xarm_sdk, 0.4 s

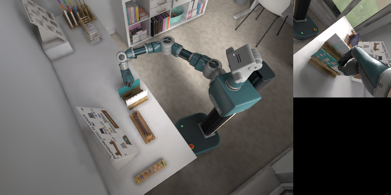R 556 -385 890, 20 4 -98, -24 97 -1, 0, tips 15 39 124, 24 52 126, 6 53 125, -10 40 63, -21 39 58. Base. Camera 633 310 1990, -13 -44 -89, -95 32 -1
arm.set_servo_cartesian([556.3, -385.0, 889.8, -179.6, 12.0, -165.9])
arm.set_gripper_position(0)
arm.move_thumb(15.3, 39.4, 124.1)
arm.move_index(24.0, 52.5, 126.0)
arm.move_middle(6.4, 52.8, 124.6)
arm.move_ring(-9.7, 40.2, 63.3)
arm.move_little(-21.0, 39.4, 57.7)
base.move(0.0, 0.0, 0.0)

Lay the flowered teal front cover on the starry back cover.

arm.set_servo_cartesian([555.4, -384.4, 918.3, -179.6, 12.0, -165.9])
arm.move_thumb(16.2, 47.6, 121.8)
arm.move_index(23.0, 46.3, 124.0)
arm.move_middle(5.9, 49.1, 123.2)
arm.move_ring(-9.6, 40.1, 58.4)
arm.move_little(-20.3, 40.5, 53.8)
base.move(0.0, -0.1, 0.0)
